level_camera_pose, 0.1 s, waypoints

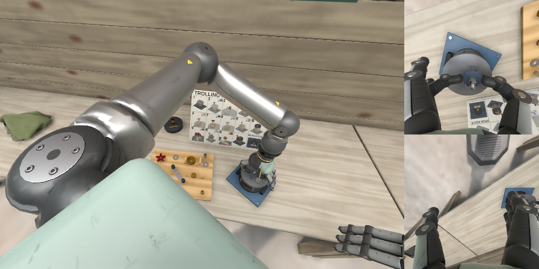R 372 423 -9, 0 100 0, -75 0 66, 126, tips 0 -75 145, 23 74 147, 0 74 147, -23 74 147. L 218 633 288, -2 100 -2, -88 -1 48, 31, tips 0 26 129, 23 -83 142, 0 -22 130, -23 -82 143. Base. Head 41 51. Camera 1604, 0 78 63, 100 0 0
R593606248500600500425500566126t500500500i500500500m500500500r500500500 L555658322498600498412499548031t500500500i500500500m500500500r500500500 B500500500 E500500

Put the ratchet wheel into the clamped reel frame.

L555660322498600496412500548017t500497499i500499500m500505498 E498500
